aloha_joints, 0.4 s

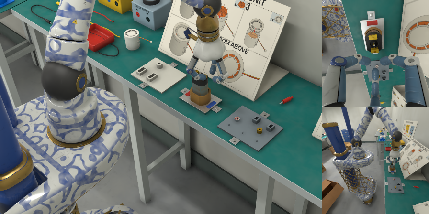R joints -20 30 -50 116 32 46 -12, 447 -143 115, 3 -2 -100, 81 -58 4, 24, tips 0 -20 132, 18 10 132, -17 10 132. Torso joints 519. Base. Camera -404 -877 1031, 49 55 -67, 71 -70 -7
[-0.357, 0.527, -0.872, 2.021, 0.561, 0.805, -0.216, 0.17, 0.000, -0.020, 0.132, 0.018, 0.010, 0.132, -0.017, 0.010, 0.132, 0.519, 0.000, 0.000, 0.000]

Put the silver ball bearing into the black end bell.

[-0.119, 0.747, -0.832, 1.903, 0.750, 0.820, -0.167, 0.18, 0.000, -0.020, 0.132, 0.017, 0.010, 0.132, -0.018, 0.010, 0.132, 0.518, 0.000, 0.000, 0.000]
